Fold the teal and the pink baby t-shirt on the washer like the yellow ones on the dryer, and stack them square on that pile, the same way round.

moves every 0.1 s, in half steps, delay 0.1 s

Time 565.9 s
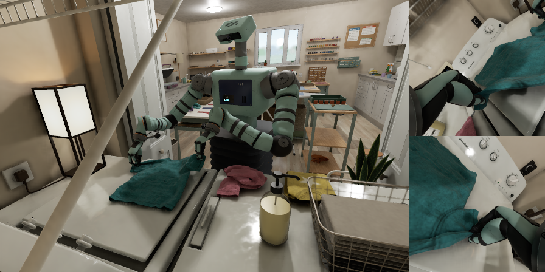C520 R414612459501600501447501415000t510530606i518538604m505542605e443586548 L490594436486597478557526578000t513467606i519458605m503460606e573585434

L466476514503504497500
L462480515504506498500
L457482514504506498500
L457486514503506497500e458476502
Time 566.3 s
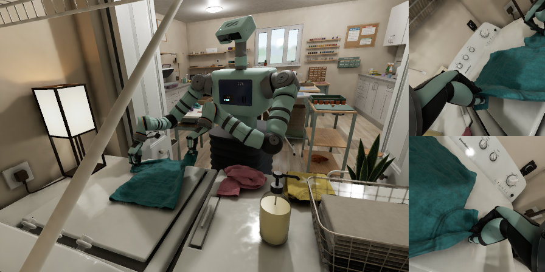C520 R414612459501600501447501415000t510530606i518538604m505542605e443586548 L481590439488597481561523576000t513467606i519458605m503460606e564583436

L459492516503506497500e462474500
L460498514503506497500
L462504515501508498500
L463510514501508498500
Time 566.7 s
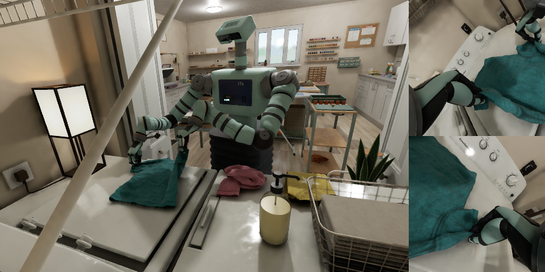C520 R414612459501600501447501415000t510530606i518538604m505542605e443586548 L472589442490598483565519574000t513467606i519458605m503460606e555578437

L463514514503508500500
L466516514503506500500
L470516512501506498500
L471518510501506498500
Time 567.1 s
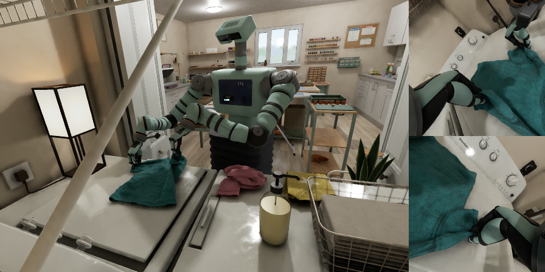C520 R414612459501600501447501415000t510530606i518538604m505542605e443586548 L463593445491598485569517570000t513467606i519458605m503460606e550575438

L475520508500506500500
L478520508
L481520508500504500500e486488501
L482522506500504500500
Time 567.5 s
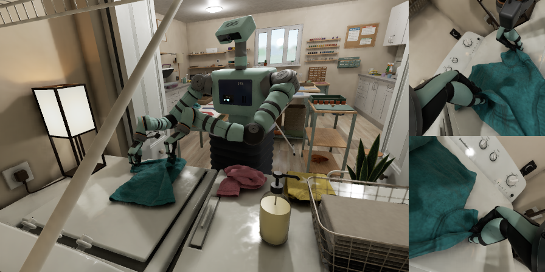C520 R414612459501600501447501415000t510530606i518538604m505542605e443586548 L457598447491598485571517568000t513467606i519458605m503460606e546573439

L485522506502504501500
L487520507502504501500
L489518504
L492514504500502500500
